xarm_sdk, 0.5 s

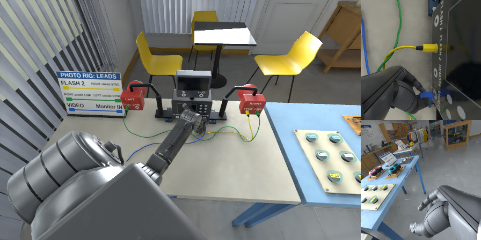R 361 -363 180, 57 53 -63, 56 -81 -17, 16, tips 12 20 105, 13 60 105, 5 37 62, -8 33 56, -18 33 49. L 582 342 53, 95 -5 -32, 31 -17 93, 2, tips 11 -29 104, 14 -51 105, 6 -38 53, -8 -36 47, -18 -35 43. Base. Head 44 49. Camera 107 53 687, 47 46 -75, 69 -72 0
right.set_servo_cartesian([360.8, -363.2, 180.1, -164.6, -49.2, 23.1])
right.set_gripper_position(166)
right.move_thumb(12.1, 19.9, 104.8)
right.move_index(12.6, 59.8, 105.3)
right.move_middle(5.1, 36.8, 61.9)
right.move_ring(-8.4, 33.5, 55.9)
right.move_little(-17.8, 33.3, 49.5)
left.set_servo_cartesian([581.8, 342.2, 53.0, 109.0, -8.7, 84.3])
left.set_gripper_position(25)
left.move_thumb(11.1, -29.5, 103.9)
left.move_index(14.0, -51.1, 105.4)
left.move_middle(5.8, -37.7, 53.2)
left.move_ring(-8.4, -35.8, 47.0)
left.move_little(-18.2, -34.8, 42.9)
base.move(0.0, 0.0, 0.0)
head.move(44.0, 48.9)

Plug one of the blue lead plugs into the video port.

right.set_servo_cartesian([361.0, -363.1, 180.1, -164.6, -49.2, 23.1])
right.set_gripper_position(161)
right.move_thumb(12.2, 20.0, 104.8)
right.move_index(12.5, 59.4, 105.3)
right.move_middle(5.1, 37.0, 62.0)
right.move_ring(-8.5, 33.9, 55.6)
right.move_little(-18.4, 33.3, 48.8)
left.set_servo_cartesian([585.5, 345.0, 56.5, 108.9, -8.7, 84.3])
left.set_gripper_position(4)
left.move_thumb(15.9, -57.6, 90.8)
left.move_index(18.6, -21.8, 90.5)
left.move_middle(5.8, -37.7, 53.3)
left.move_ring(-9.0, -35.5, 47.0)
left.move_little(-17.7, -34.0, 43.5)
base.move(0.0, 0.1, 0.0)
